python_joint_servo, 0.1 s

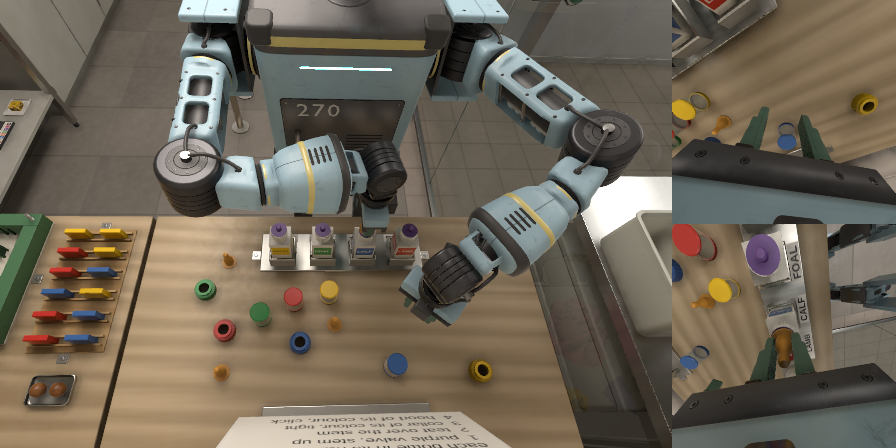R joints 100 4 -95 108 -90 86 14, 300 58 166, 0 0 -100, -100 0 0, 22. L joints 109 30 -114 93 98 -71 20, 480 160 131, 0 0 -100, 65 76 0, 42. Torso joints 513. Base. Camera 678 -50 863, -48 5 -88, 2 100 4
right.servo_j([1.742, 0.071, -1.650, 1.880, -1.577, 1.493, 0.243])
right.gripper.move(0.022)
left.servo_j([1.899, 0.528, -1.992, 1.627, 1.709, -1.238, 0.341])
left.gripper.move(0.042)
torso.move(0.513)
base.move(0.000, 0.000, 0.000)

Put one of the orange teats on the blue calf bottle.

right.servo_j([1.734, 0.071, -1.659, 1.880, -1.588, 1.486, 0.243])
right.gripper.move(0.017)
